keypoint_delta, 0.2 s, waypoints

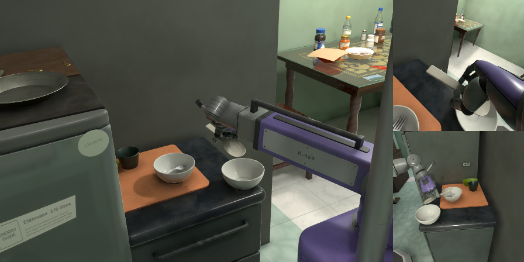R 58 671 1261, -28 91 29, 76 2 65, 1, tips 18 31 104, 18 63 105, 7 32 70, -8 29 64, -17 31 57. Camera 827, -2 45 89, 100 5 0

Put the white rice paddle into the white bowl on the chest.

R530531485507499514503499504t500504496i501494497m500500501r500500499l500500501
